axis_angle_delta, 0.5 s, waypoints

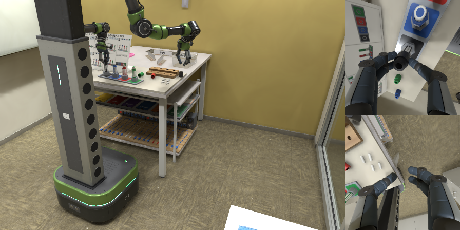R 483 -404 937, 0 0 -100, -25 -97 0, 24, tips 0 -21 145, 12 20 147, -12 20 147. L 403 190 882, 24 5 -97, -95 -21 -25, 22, tips 0 20 144, 12 -19 147, -12 -18 146. Base. Camera -1124 -1146 1437, 80 40 -45, 46 -89 2

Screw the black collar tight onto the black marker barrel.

right position: 0.0 0.0 0.0; gripper: 2.4; thumb: 0.0 0.0 0.0; index: 0.0 0.0 -0.1; middle: 0.0 0.0 0.0
left position: 0.1 0.3 -0.1; rotation: 0.01 0.01 -1.00 68.6; gripper: 0.7; thumb: 0.0 -1.0 -0.3; index: 0.0 0.8 -0.2; middle: 0.0 0.8 -0.2
base: 0.0 0.0 0.0
